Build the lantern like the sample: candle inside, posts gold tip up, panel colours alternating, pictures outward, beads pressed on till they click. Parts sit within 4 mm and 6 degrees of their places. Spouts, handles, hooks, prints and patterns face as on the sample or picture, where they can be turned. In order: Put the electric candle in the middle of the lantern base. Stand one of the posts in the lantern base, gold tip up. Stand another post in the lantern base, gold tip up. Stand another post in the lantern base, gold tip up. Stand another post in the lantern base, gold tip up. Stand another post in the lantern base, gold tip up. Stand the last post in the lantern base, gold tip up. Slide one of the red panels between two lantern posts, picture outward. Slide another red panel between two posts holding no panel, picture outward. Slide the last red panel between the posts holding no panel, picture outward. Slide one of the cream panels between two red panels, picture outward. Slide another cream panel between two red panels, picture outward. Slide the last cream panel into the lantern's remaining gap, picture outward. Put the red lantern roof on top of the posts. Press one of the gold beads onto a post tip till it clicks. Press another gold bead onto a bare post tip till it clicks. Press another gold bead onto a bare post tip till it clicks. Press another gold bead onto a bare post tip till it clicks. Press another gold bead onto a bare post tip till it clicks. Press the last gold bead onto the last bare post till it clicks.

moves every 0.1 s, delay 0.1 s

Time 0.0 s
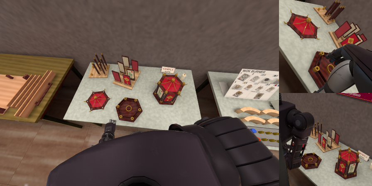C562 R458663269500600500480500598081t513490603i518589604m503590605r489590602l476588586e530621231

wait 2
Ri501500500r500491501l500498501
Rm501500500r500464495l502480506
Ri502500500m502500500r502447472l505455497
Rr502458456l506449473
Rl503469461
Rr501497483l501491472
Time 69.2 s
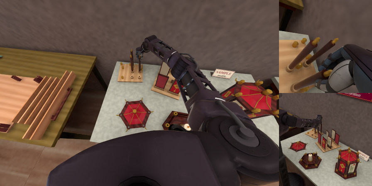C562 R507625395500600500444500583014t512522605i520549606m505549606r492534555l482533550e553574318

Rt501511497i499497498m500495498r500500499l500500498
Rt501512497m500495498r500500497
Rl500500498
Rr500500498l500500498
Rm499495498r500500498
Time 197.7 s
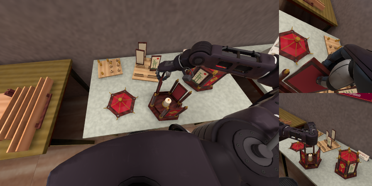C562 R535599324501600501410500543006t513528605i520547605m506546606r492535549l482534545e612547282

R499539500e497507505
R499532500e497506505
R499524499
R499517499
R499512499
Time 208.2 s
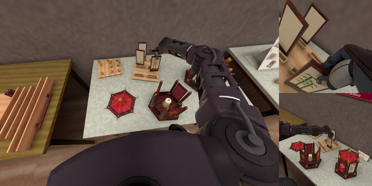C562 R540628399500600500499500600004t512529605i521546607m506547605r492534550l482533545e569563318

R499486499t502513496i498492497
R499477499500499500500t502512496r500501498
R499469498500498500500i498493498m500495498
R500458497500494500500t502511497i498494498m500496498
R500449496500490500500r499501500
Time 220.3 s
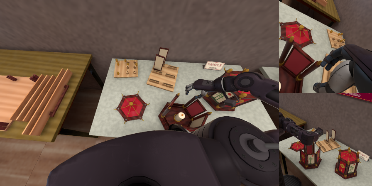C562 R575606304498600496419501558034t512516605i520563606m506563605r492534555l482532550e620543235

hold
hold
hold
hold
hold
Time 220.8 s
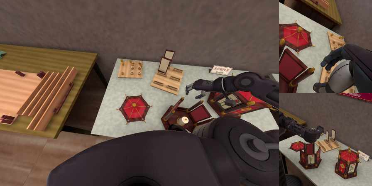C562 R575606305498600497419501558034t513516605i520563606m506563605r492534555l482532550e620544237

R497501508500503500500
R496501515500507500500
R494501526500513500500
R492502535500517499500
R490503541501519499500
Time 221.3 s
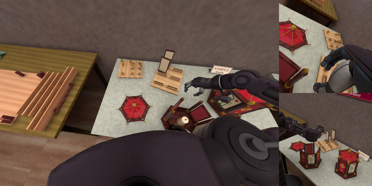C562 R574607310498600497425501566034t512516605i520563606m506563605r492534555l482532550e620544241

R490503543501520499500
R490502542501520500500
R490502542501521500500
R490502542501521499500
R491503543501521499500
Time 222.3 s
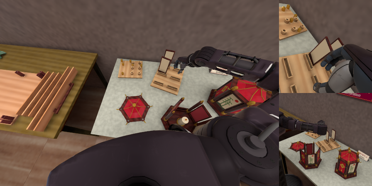C562 R565610353498600499486501599034t512516605i520563606m506563605r492534555l482532550e613550281

R491502542501520498500
R491503541500520498500
R491504541500521499500
R491504541500521499500
R492505540500520499500e462505532
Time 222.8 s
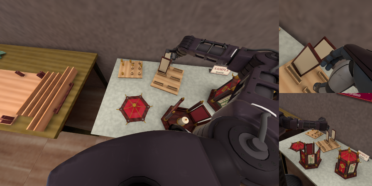C562 R561611375499600499522501598034t512516605i520563606m506563605r492534555l482532550e599553300

R493507535501517499500e463504528
R494508528501514499500
R496508518500511499500
R498507510500508499500
R499505504501505499500
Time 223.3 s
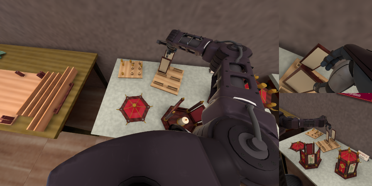C562 R558615391499600499548501588034t512516605i520563606m506563605r492534555l482532550e582556313

R500503501
R500501499500501500500
R499500499
hold
hold
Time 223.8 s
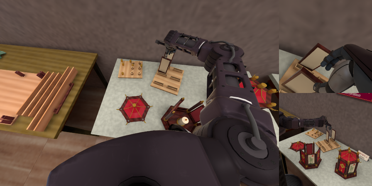C562 R558617393500600500552501585034t512516605i520563606m506563605r492534555l482532550e579557315

hold
hold
R500499498
R500499497
R501498497
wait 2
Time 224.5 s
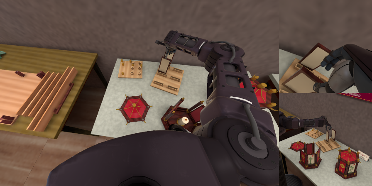C562 R558617392500600500552501585034t512516605i520563606m506563605r492534555l482532550e579557314

hold
R498506498t500505500i500493500m500496501
R498512498
R498518498t500505500i500493500m500495500
R499520499t500505500i500493500m500494500
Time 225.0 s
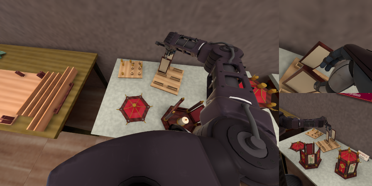C562 R558620392500600499552501585027t513519605i520558606m506560606r492534555l482532550e579558314

R499518499t500505500i500493500m500494500
R499513499t500504500i500493500m500494500
R499508498t500505500i500493500m500494500
R499504499t500505500i500493500m500494500
Rt500505500i500494499m500494499
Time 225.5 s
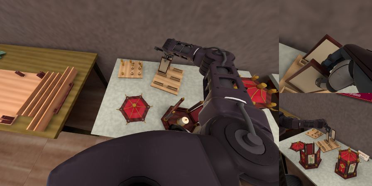C562 R558628392500600499552501585011t513526605i520548606m506551606r492534555l482532550e577563314

Rt500500499i499497499m500494500
Rt500503499i499496499m499498500
Rt501510497i499494498m499498498r500500499
Rt502516495i498493497m499497497r500500498l501501498
Rt502518495i498492497m500495497r500500497
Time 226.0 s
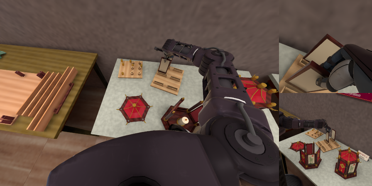C562 R558628392500600500552501585006t512526605i521544606m505546606r492534555l482532550e577563315

Rm500494497l501500498
Rt503515495i497491497r500500498l500500498
Rr500500498l500500498
Ri497490496r500500498l500500498
hold
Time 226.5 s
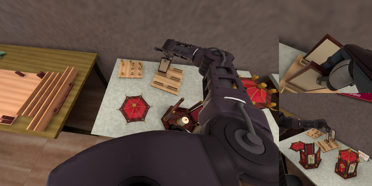C562 R558628392500600500552501585005t512528605i520545606m506547605r492534552l482533546e577563315

Rr500500498l500501498
hold
R500497498t503514496i497493497m499495498r500501498
R500492498t503512496l500501499
R499486499t503511497i498494498m499496498r500501499
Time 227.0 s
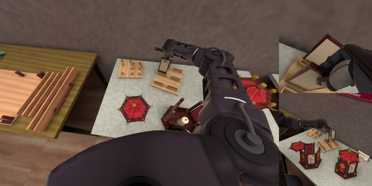C562 R558628392500600499552501585005t512528605i521544606m506547605r492534549l482534544e577563314

R499481499t503510497r500501499
R499479499
R499480499t502509498m500497499
R499483499
R499488499r500500501l500500501
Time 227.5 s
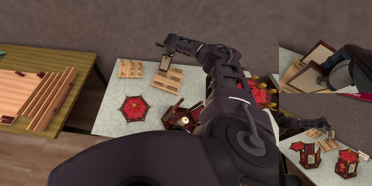C562 R558620392500600500552500585005t512528605i521545606m505547605r492535548l482535543e579559314

R500491499i498494498e502493500
R499494499
R499496498t502508498
hold
Rl501499501
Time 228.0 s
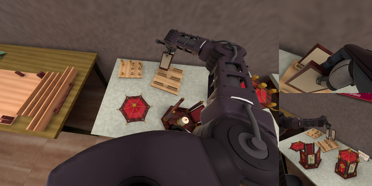C562 R558616392500600500552501585006t512528605i520545606m505547606r492535549l482535544e580556314

hold
hold
B498504500
R499499499 B493515499
B487529498
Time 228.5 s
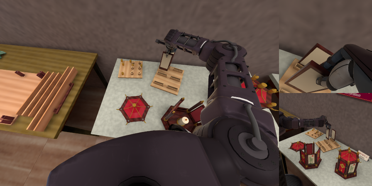C562 R558616392499600499552501585006t512528605i520545606m505547606r492535549l482534545e579556314

R495496496501499499500 B483537497
B483536498
B488526499
hold
hold
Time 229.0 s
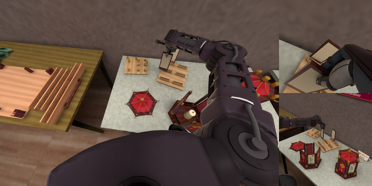C562 R559615393501600500551499586006t512528605i520545606m505547606r492535549l482534545e582557316

hold
hold
R496496497
hold
hold
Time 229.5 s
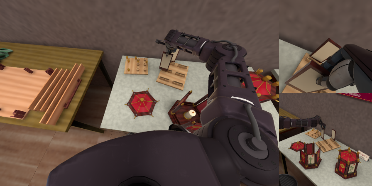C562 R558616392500600500551500586006t512528605i520545606m505547606r492535549l482534545e580556314

hold
hold
hold
Rt501508498r500500501
R499498497500499500500
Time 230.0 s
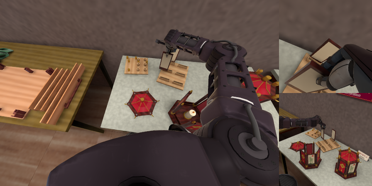C562 R558616392500600500551500586006t512528605i520545606m505547606r492535549l482534545e580556314

R500495493500496500500
R501491486500492500500
R503485475500486500500
R504479465500481500500
R505474457500475500500
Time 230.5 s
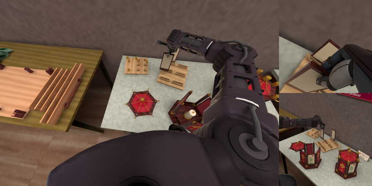C562 R559613387500600500541500591006t512528605i520545606m505547606r492535550l482534545e587555310

R504471453500472500500
R504470450499470500500
R504470450499470500500
R505470450499470501500
R505470450499470501500
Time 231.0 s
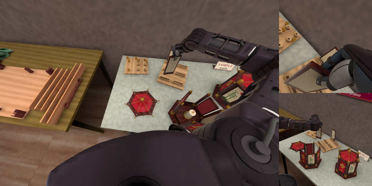C562 R561599364501600500495500600006t512528605i520545606m505547606r492535550l482534545e607548290

R505469450499470500500
R505469450499470500500
R504470450499470500500
R504470451499470501500
R504470451499469500500
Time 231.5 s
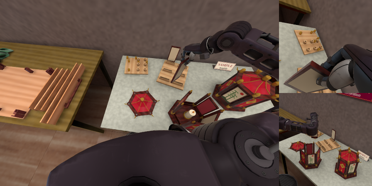C562 R564584339501600500446500584006t512528605i520545606m505547606r492535550l482534545e618545268

R505469451499469500500
R505470451499470500500
R504471452499471501500e503505479
R503475459499474501500e501504485
R503479466499479500500
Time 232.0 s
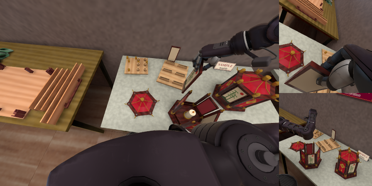C562 R567568314501600501411500546006t512528605i520545606m505547606r492535550l482534545e620545252

R503481470499481500500
R503484463499478500500e496456465
R504487454499474500500e489441454
R503500455499472500500e487451460
R502518465499474500500e490473475
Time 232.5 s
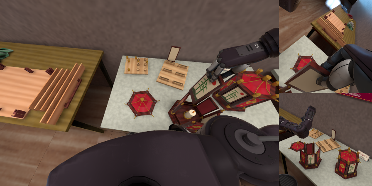C562 R569560295501600501400501508006t512528605i520545606m505547606r492535550l482534545e619532238

R501528480499478500500e495487491
R501527492499483500500e498491502
R499521498499489500500e499492507
R498515499500492500500e500496507
R498509499500495500500e500497504
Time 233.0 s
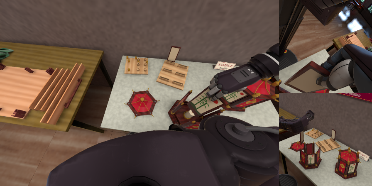C562 R570571284501600500404501474006t512528605i520545606m505547606r492535550l482534545e616523233

R499505500500497500500e499495503
Re498495502
hold
hold
hold
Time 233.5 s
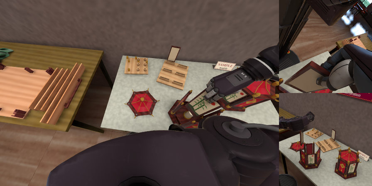C562 R570574284500600500405500468006t512528605i520545606m505547606r492535550l482534545e615521235

hold
hold
R498500502
R497500503
R498500502
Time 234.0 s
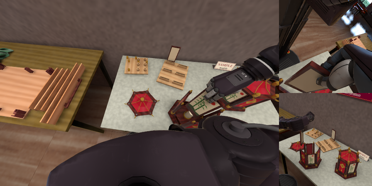C562 R570574284500600500405500468006t512528605i520545606m505547606r492535550l482534545e615521235

hold
R499500500
hold
R498501500500501500500t503509497
R498506501500504499500
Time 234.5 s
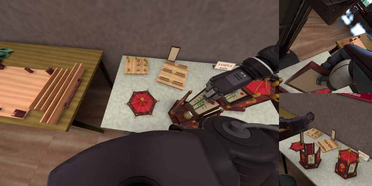C562 R570574285500600500405500468006t512528605i520545606m505547606r492535550l482534545e616521235

R497513501500507499500
R497522501500509499500
R497529500500509500500
R498537500
R499543500
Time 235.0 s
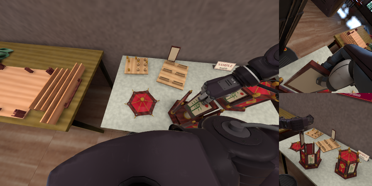C562 R569582285501600500402501480006t512528605i520545606m505547606r492535550l482534545e615521235

R499547501501500499500
R499547501501500499500
R498543500
R499539500
R499531500
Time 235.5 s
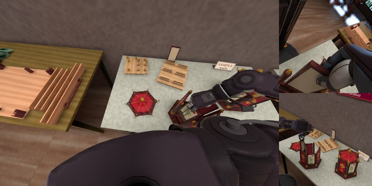C562 R569606285501600500402501481006t512528605i520545606m505547606r492535550l482534545e618527244

R499524500
R499516500
R499511500t501508498
R499507500
R498504501
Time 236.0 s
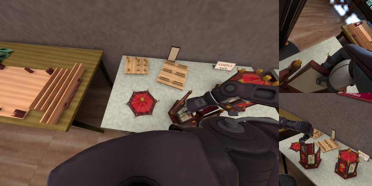C562 R569617285501600500402502481006t512528605i520545606m505547606r492535550l482534545e619532250

hold
R499500500
hold
hold
hold
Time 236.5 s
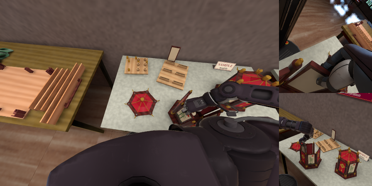C562 R569619285502600500402502481006t512527605i520544606m505547606r492535550l482534545e619533250

hold
R498502501499500501500
R498503501499500502500
R499504500
R499505500
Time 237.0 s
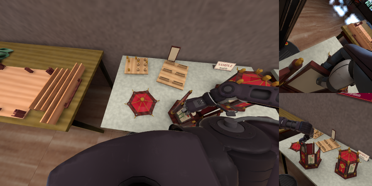C562 R569619285500600500402500481006t512527605i520544606m505547606r492535550l482534545e619533251

R499505500
R499505500
R499505500
R499505500
R499505500
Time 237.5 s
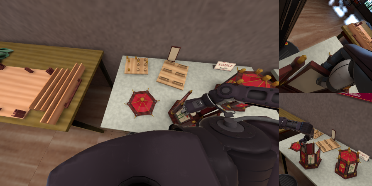C562 R569622285500600500402500481006t512527605i520544606m505547606r492535550l482534545e620535252

R498505500
R498505500
R499504500
R499504500
R499504500
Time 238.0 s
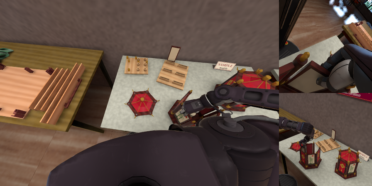C562 R569625285500600500402500481006t512527605i520544606m505547606r492535550l482534545e620536254

R499504500
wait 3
Rt502506499i499496499m500497499
Rt501502500i500499500m500499500
Rt500499500i500501500m500501500
Rt500497500i500503500m500504500
Rt500495500i500507500m500506500
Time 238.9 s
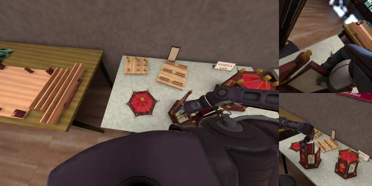C562 R569626285500600500402500481007t512526605i521545606m505547606r492535550l482534545e620537254

Rt501485499i499522498m500515500r500499502l500499502
Rt501488499i500520499r500499504l500498502
Rt501495499i500512497m500508499l500499502
Rt500501500i500503499r500500503
Rt500503500l500500501
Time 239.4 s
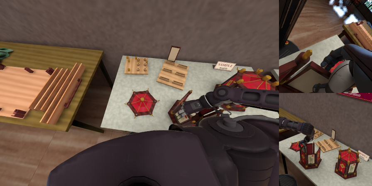C562 R569626285500600500402500481037t512513604i520563605m505562606r492534553l482532547e620537254

Rr500500502l500500501
Rl500500501
Rl500500501
R499499501l500500502
R499497501
